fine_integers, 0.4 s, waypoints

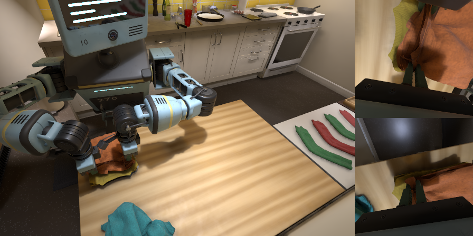R 496 -108 52, -10 0 -100, -98 -18 9, 11. L 471 20 53, -4 -10 -99, -98 -17 6, 8. Base. Camera 912 74 648, -70 23 -68, 27 96 4
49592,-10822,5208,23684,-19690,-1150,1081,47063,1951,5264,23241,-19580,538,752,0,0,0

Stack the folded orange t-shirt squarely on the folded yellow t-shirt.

49664,-10883,4999,23671,-19705,-1129,666,47022,1966,5096,23253,-19579,462,432,18,6,5
